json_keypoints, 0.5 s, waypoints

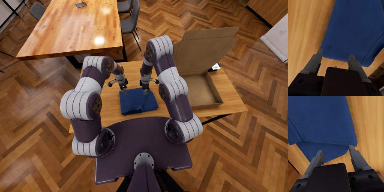R 437 -85 96, -3 0 -100, 99 -15 -3, 70. L 460 97 90, -11 0 -99, -97 -24 10, 71. Base. Camera 6 -9 838, 45 -7 -89, -14 -99 0
{"right": {"points": [440.5, -85.1, 216.0, 392.6, -78.0, 97.4, 481.5, -91.9, 94.8]}, "left": {"points": [473.3, 96.5, 208.9, 416.7, 85.8, 94.3, 504.1, 107.5, 84.9]}, "base": [0.0, 0.0, 0.000]}

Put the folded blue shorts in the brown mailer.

{"right": {"points": [507.5, -68.1, 172.4, 445.3, -70.4, 60.4, 534.2, -67.0, 47.1]}, "left": {"points": [500.6, 97.0, 170.3, 438.1, 95.5, 58.3, 527.5, 98.0, 44.9]}}
